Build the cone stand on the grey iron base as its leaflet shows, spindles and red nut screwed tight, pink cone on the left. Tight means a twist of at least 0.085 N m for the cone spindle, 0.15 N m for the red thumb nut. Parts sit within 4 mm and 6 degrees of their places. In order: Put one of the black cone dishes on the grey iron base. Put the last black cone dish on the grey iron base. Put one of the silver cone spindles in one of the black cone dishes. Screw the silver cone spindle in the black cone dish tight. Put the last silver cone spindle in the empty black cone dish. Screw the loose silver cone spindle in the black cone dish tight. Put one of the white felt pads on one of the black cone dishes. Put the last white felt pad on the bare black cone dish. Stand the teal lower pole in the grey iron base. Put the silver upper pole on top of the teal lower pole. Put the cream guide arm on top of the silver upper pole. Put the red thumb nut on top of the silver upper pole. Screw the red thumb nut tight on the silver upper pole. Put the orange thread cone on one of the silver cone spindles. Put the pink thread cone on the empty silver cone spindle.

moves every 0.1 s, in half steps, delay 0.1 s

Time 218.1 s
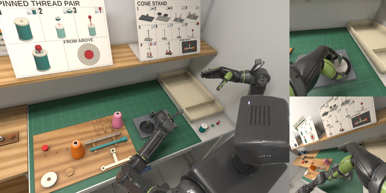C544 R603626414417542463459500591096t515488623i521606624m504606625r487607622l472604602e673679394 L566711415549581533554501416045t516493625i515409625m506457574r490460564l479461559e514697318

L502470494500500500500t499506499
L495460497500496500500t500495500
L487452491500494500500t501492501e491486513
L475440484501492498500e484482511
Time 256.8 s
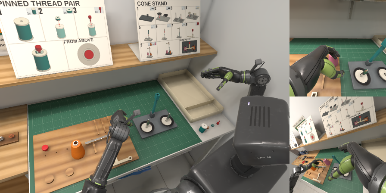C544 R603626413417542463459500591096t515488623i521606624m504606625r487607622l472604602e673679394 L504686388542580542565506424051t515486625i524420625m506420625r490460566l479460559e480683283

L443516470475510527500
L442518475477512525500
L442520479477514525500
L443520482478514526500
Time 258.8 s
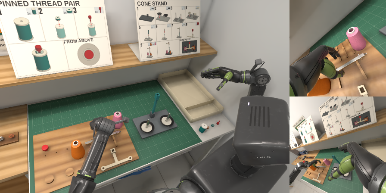C544 R603626413417542463459500591096t515488623i521606624m504606625r487607622l472604602e673679394 L475702378500600500547500412051t515486625i524420625m506420625r490460566l479460559e473672283

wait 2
L502514497t500495500i500510500m500510500
L505528496
L504532498502498501500t500495500i500505500m500505500
L501528498t500495500i500502500m500503500
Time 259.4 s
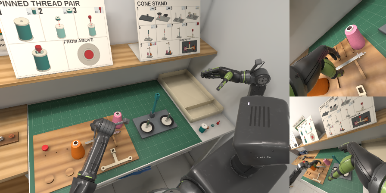C544 R603626413417542463459500591096t515488623i521606624m504606625r487607622l472604602e673679394 L476706378500600500547500412040t515483625i524428625m506428625r490460566l479460559e474673282

L501524498t500496500i500501500
L502522497t500499500i499500500m501500500
L501518498t500493498i500504499m500504499r500500499
L499512497t500499500i501500500m500501500r499500500
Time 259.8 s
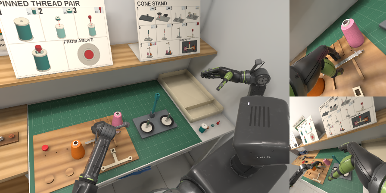C544 R603626413417542463459500591096t515488623i521606624m504606625r487607622l472604602e673679394 L476712378500600500548500412033t515479625i524430625m506430625r490460566l479460559e475675281

L499506497t500493499i500503500m500503499r500500499
Lt500501501i500499501m500498501r500500501
hold
hold
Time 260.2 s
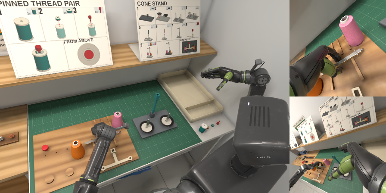C544 R603626413417542463459500591096t515488623i521606624m504606625r487607622l472604602e673679394 L476714378499600500548501412028t515474624i524431626m506431625r490460566l479460559e476676281

Lt500495500i500506500m500505500
hold
Lt500494500i500507500m500506500
Lt500495500i500506500m500506500
Lt500496500i500506500m500506500
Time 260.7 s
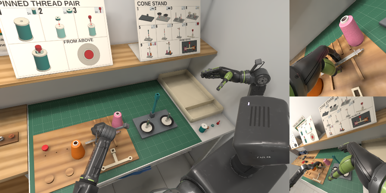C544 R603626413417542463459500591096t515488623i521606624m504606625r487607622l472604602e673679394 L476714378499600500548501412019t515470625i524437626m506436626r490460566l479460559e476676281

Lt500495500i500507500m500506500
Lt500495500i500507500m500506500
Lt500500499i500502499m500506499
Lt500494498i499505498m500503498r500500499
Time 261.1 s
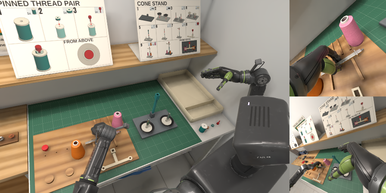C544 R603626413417542463459500591096t515488623i521606624m504606625r487607622l472604602e673679394 L476713378499600500548501412009t515467625i524443627m506442626r490460566l479460559e476676281

Lt501484495i498508497m500505497r500500497l500500498
Lt502475491i497511496m499508495
Lt503475490i497512495m499509495r500500497l501500497
Li497513495m499511495r500500497
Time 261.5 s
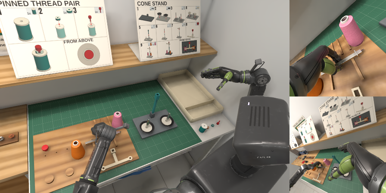C544 R603626413417542463459500591096t515488623i521606624m504606625r487607622l472604602e673679394 L476714378500600500548501412007t515466624i524444626m506443625r490460564l479460558e476676281

Lt503477491r500500497l501500498
Lr500500497l500500498
Lr500500497l500500498
hold
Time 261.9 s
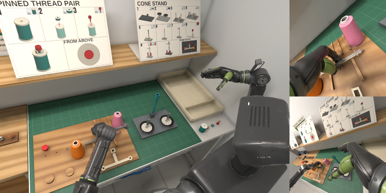C544 R603626413417542463459500591096t515488623i521606624m504606625r487607622l472604602e673679394 L476714378500600500548501412006t515465624i523444626m506443626r490460561l479460555e476676281

L501496498r500499497l500499498
L501486498501500498500
L501474498502500497500
L503464499504500491500r499499499l500499498
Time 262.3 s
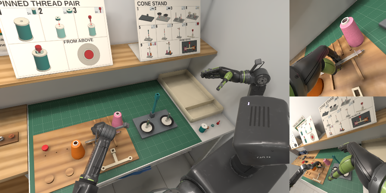C544 R603626413417542463459500591096t515488623i521606624m504606625r487607622l472604602e673679394 L476712378500600501548500412006t515465624i523444626m506443626r490459557l479459552e475676281

L506458502507500485500
L513448509509500482500e492482502
L526442515511500476500m499511494r500498499
L536436521513500473500
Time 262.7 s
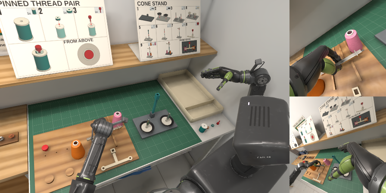C544 R603626413417542463459500591096t515488623i521606624m504606625r487607622l472604602e673679394 L479702379512599506548500412006t515465624i523444626m506443626r490459557l478458551e474673281

L546432528515500469500
L550432533516500468500
L550434533517500466500
L552436534517500466500
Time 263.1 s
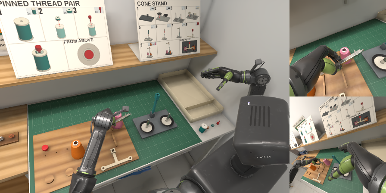C544 R603626413417542463459500591096t515488623i521606624m504606625r487607622l472604602e673679394 L490688387535592517548498412006t515465624i523444626m505444625r490457556l478458551e474672286

L554440535516500468500
L553442536516500468500
L553440536516500468500
L553440536516500468500
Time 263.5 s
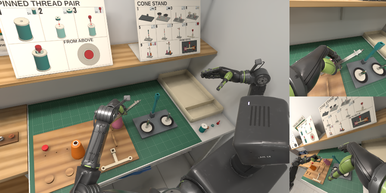C544 R603626413417542463459500591096t515488623i521606624m504606625r487607622l472604602e673679394 L502674395557577528547497412006t515465624i523444626m505444625r490457556l478458551e476674293

L553440536518498469500
L553440536519498467500
L553440536519500467500
L553442536518500469500
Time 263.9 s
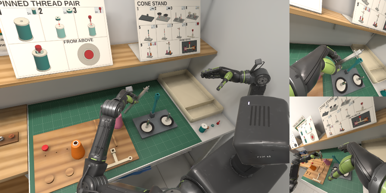C544 R603626413417542463459500591096t515488623i521606624m504606625r487607622l472604602e673679394 L515660405574556537547497412006t515465624i523444626m505444625r490457556l478458551e481677302

L553442536516498468500
L553442539516498468500
L553442539519500467500
L552442538519500467500e538512544
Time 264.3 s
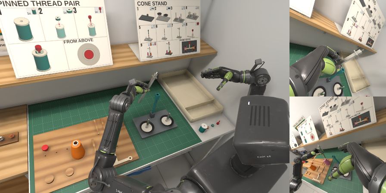C544 R603626413417542463459500591096t515488623i521606624m504606625r487607622l472604602e673679394 L528647414585532543546497411006t515465624i523444626m505444625r490457556l478458551e488680312

L552448538516498468500e539510542
L546462532513498475500e532506532
L536480526510498480500e519502519
L524500515508498484500e509506504
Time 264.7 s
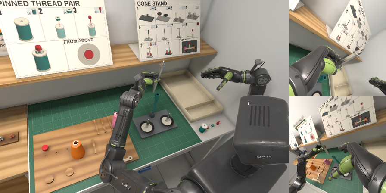C544 R603626414417542463459500591096t515488623i521606624m504606625r487607622l472604602e673679394 L538637423589508546546497411006t515465624i523444626m505444625r490457556l478458551e496682320

L510516507505500489500e507512493
L501514498503500495500e503510492
hold
hold
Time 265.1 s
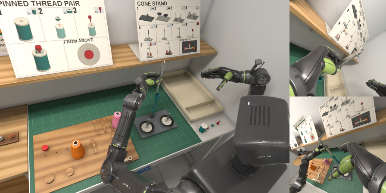C544 R603626413417542463459500591096t515488623i521606624m504606625r487607622l472604602e673679394 L541639424589500546546497411006t515465624i523444626m505444625r490457556l478458551e498684320

hold
hold
hold
L499496497
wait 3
L502500494501500498500
L507502490504500498500
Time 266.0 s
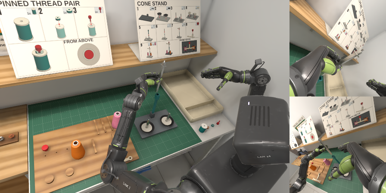C544 R603626413417542463459500591096t515488623i521606624m504606625r487607622l472604602e673679394 L541639424589500546546497411006t515465624i523444626m505444625r490457556l478458551e497684320

L509502489
L508502491503502499500
L505502492504502498500
L503502492
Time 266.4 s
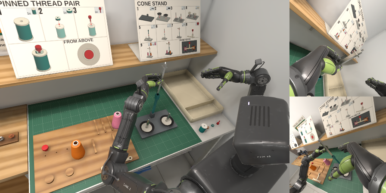C544 R603626413417542463459500591096t515488623i521606624m504606625r487607622l472604602e673679394 L542640423589499546546498411006t515465624i523444626m505444625r490457556l478458551e498686319

L502504494
L500506496
hold
hold
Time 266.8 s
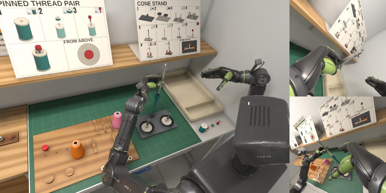C544 R603626413417542463459500591096t515488623i521606624m504606625r487607622l472604602e673679394 L543641422589497546546499411006t515465624i523444626m505444625r490457556l478458551e499687318

L499498497i498514494m500510495
hold
hold
L499498497502500501500
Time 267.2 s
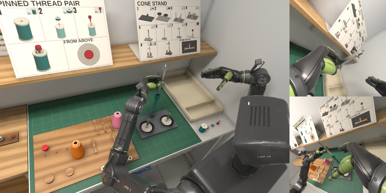C544 R603626413417542463459500591096t515488623i521606624m504606625r487607622l472604602e673679394 L543641422589497546546499411006t514465624i525445626m506443625r490457556l478458551e499687318

L501500498502502501500
L501502498
L499502497
L499502494
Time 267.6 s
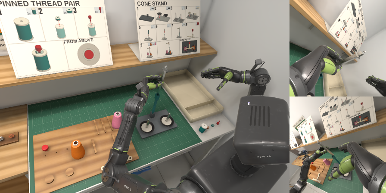C544 R603626413417542463459500591096t515488623i521606624m504606625r487607622l472604602e673679394 L543642423589497545545500411006t514465624i525445626m506443625r490457556l478458551e499687318

L500502496t505477491i496512495
L499502497
L499502497
hold
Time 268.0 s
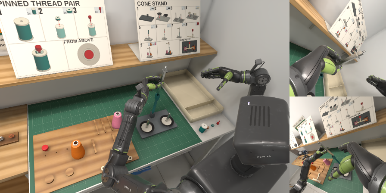C544 R603626413417542463459500591096t515488623i521606624m504606625r487607622l472604602e673679394 L543643423589497545545500411006t515465624i524445626m506443625r490457556l478458551e499688317

L499498497
hold
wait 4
L499496497
L499490497
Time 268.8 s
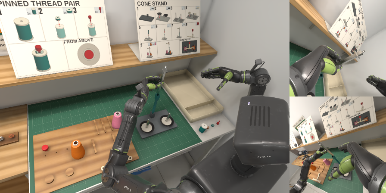C544 R603626413417542463459500591096t515488623i521606624m504606625r487607622l472604602e673679394 L543643423589498545545500411006t515465624i524445626m506443625r490457556l478458551e499688317

L499484497
L500484496
hold
hold
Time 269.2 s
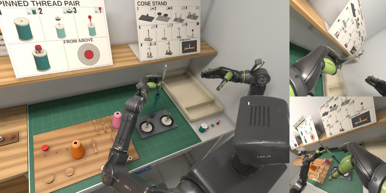C544 R603626414417542463459500591096t515488623i521606624m504606625r487607622l472604602e673679394 L543641423589498545545499411006t515465624i524445626m506443625r490457556l478458551e499687318

hold
L498498496497500501500
L497498498494502501500
L498496499493502500500
L499496497493502500500
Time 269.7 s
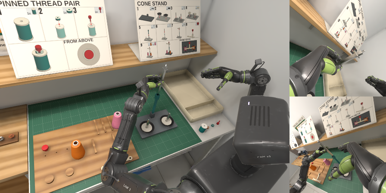C544 R603626413417542463459500591096t515488623i521606624m504606625r487607622l472604602e673679394 L543641423590499544544498410006t515465624i524445626m506443625r490457556l478458551e498686318

L499496497496502500500
L499498497496502500500
L499500497
hold
